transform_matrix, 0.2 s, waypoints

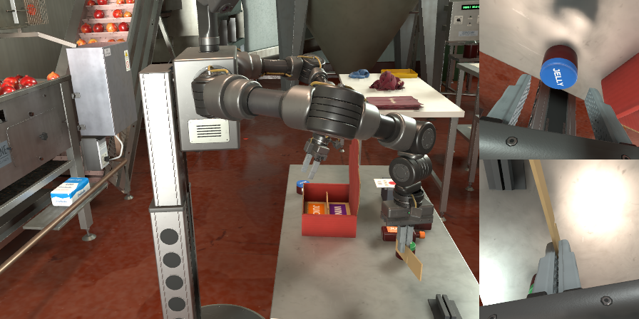R 531 -446 114, 1 0 -100, -100 -7 -1, 2. L 381 159 82, -37 -7 -93, 20 -98 0, 64. Base. Camera 148 -1401 705, -1 94 -34, 100 0 -4
right matrix: 0.066 -0.998 0.008 0.531 -0.998 -0.066 0.000 -0.446 0.001 -0.008 -1.000 0.114; gripper: 0.002
left matrix: 0.909 0.197 -0.368 0.381 0.182 -0.980 -0.074 0.159 -0.376 0.000 -0.927 0.082; gripper: 0.064
base: 0.000 0.000 0.000

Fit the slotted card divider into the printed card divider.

right matrix: 0.195 -0.981 -0.006 0.492 -0.981 -0.195 0.015 -0.403 -0.015 0.003 -1.000 0.126; gripper: 0.000
left matrix: 0.909 0.197 -0.368 0.380 0.183 -0.980 -0.075 0.159 -0.376 0.001 -0.927 0.080
